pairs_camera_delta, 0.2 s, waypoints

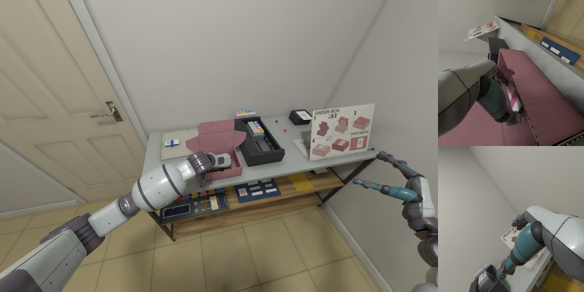R 548 83 522, -53 -50 68, 76 -64 12, 119, tips 21 -14 152, 30 130 154, 6 130 154. L 2 80 833, -16 1 99, -98 14 -16, 58, tips 20 -5 153, 21 -110 155, 9 -55 79. Base. Head 0 45. Camera 699, 0 -71 -70

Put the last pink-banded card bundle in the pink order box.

R: position x=+0 y=+0 z=+0 | L: position x=+0 y=+2 z=+2 grip=-15 thumb thumb_x=+0 thumb_y=-10 thumb_z=+0 index index_x=+1 index_y=+10 index_z=+0 middle middle_x=+0 middle_y=+0 middle_z=+0 | base forward=+0 left=+0 turn_left=+0.0
